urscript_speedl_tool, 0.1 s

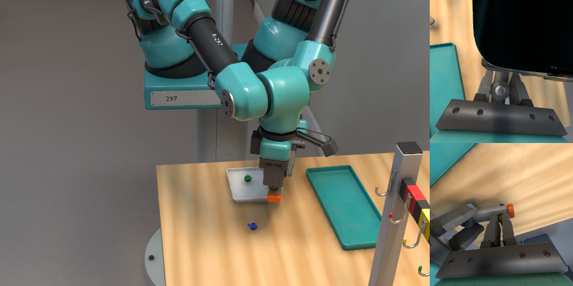R 128 729 1026, 0 100 0, -19 0 -98, 8. L 144 751 1086, -11 77 -63, -98 0 17, 32. Camera 868, 1 54 84, 100 -2 0

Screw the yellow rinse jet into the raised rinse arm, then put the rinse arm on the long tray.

speedl(in_tool([0.000, 0.000, 0.000, 0.01, 0.00, 1.93]), a=5) # right
rq_move(255) # right
speedl(in_tool([0.000, 0.000, 0.000, 0.00, 0.00, 0.00]), a=5) # left
rq_move(255) # left
